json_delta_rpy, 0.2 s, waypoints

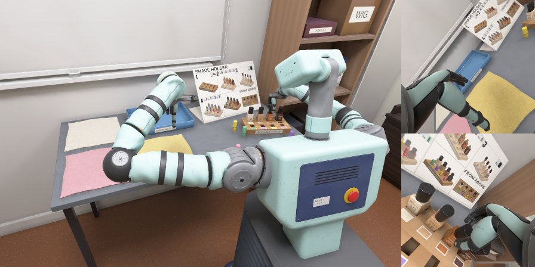R 659 -206 106, 0 0 -100, 99 -15 0, 40, tips 13 13 104, 18 65 105, 3 66 105. L 450 364 231, 0 0 -100, -100 0 0, 81, tips 13 10 103, 18 -89 104, 3 -89 105. Base. Camera -341 476 707, 79 -23 -56, -25 -97 4

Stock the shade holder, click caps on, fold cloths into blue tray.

{"right": {"position": {"x": -1.0, "y": -7.5, "z": 0.4}, "grip": 0.50, "thumb": {"thumb_x": 0.1, "thumb_y": -0.2, "thumb_z": 0.0}, "index": {"index_x": 0.0, "index_y": -0.3, "index_z": 0.0}, "middle": {"middle_x": 0.0, "middle_y": 0.1, "middle_z": 0.0}}, "left": {"position": {"x": -0.1, "y": 0.0, "z": 0.0}}, "base": {"forward": 0.1, "left": 0.2, "turn_left": 0.0}}
